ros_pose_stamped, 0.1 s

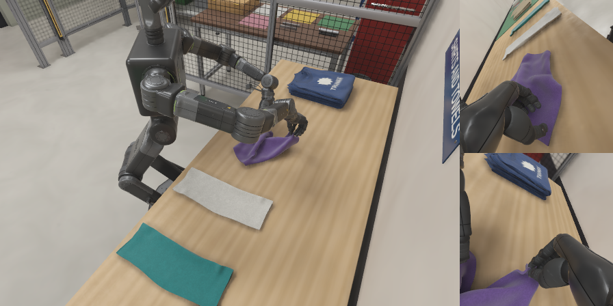R 566 -58 889, 0 0 -100, 83 56 0, 0, tips 15 39 125, 22 51 126, 3 49 126, -13 47 122, -27 49 109. L 432 57 831, 1 -4 -100, 29 96 -4, 30, tips 15 -24 125, 21 -69 126, 4 -70 126, -13 -70 122, -28 -72 109. Base. Camera 232 -1028 1761, 3 69 -72, 100 -4 0
right_pose: {position: {x: 0.5659, y: -0.0581, z: 0.8887}, orientation: {x: 0.471, y: 0.882, z: -0.002, w: 0.000}}
right_gripper: {position: 0.0000}
right_thumb: {thumb_x: 0.0152, thumb_y: 0.0391, thumb_z: 0.1247}
right_index: {index_x: 0.0215, index_y: 0.0511, index_z: 0.1259}
right_middle: {middle_x: 0.0030, middle_y: 0.0493, middle_z: 0.1256}
right_ring: {ring_x: -0.0127, ring_y: 0.0471, ring_z: 0.1220}
right_little: {little_x: -0.0271, little_y: 0.0490, little_z: 0.1094}
left_pose: {position: {x: 0.4325, y: 0.0572, z: 0.8312}, orientation: {x: 0.147, y: 0.989, z: -0.021, w: 0.009}}
left_gripper: {position: 0.0302}
left_thumb: {thumb_x: 0.0154, thumb_y: -0.0242, thumb_z: 0.1247}
left_index: {index_x: 0.0206, index_y: -0.0693, index_z: 0.1257}
left_middle: {middle_x: 0.0039, middle_y: -0.0696, middle_z: 0.1256}
left_ring: {ring_x: -0.0129, ring_y: -0.0702, ring_z: 0.1218}
left_little: {little_x: -0.0279, little_y: -0.0720, little_z: 0.1092}
base: {forward: 0.0000, left: 0.0000, turn_left: 0.000}

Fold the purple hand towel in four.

right_pose: {position: {x: 0.5660, y: -0.0582, z: 0.8885}, orientation: {x: 0.471, y: 0.882, z: -0.002, w: 0.000}}
right_thumb: {thumb_x: 0.0215, thumb_y: 0.0838, thumb_z: 0.0977}
right_index: {index_x: 0.0185, index_y: 0.0243, index_z: 0.1119}
right_middle: {middle_x: 0.0047, middle_y: 0.0362, middle_z: 0.1189}
right_ring: {ring_x: -0.0127, ring_y: 0.0479, ring_z: 0.1216}
right_little: {little_x: -0.0275, little_y: 0.0494, little_z: 0.1094}
left_pose: {position: {x: 0.4343, y: 0.0579, z: 0.8315}, orientation: {x: 0.108, y: 0.994, z: -0.021, w: 0.012}}
left_gripper: {position: 0.0304}
left_thumb: {thumb_x: 0.0155, thumb_y: -0.0247, thumb_z: 0.1245}
left_index: {index_x: 0.0205, index_y: -0.0689, index_z: 0.1258}
left_middle: {middle_x: 0.0039, middle_y: -0.0693, middle_z: 0.1256}
left_ring: {ring_x: -0.0128, ring_y: -0.0703, ring_z: 0.1218}
left_little: {little_x: -0.0279, little_y: -0.0722, little_z: 0.1092}
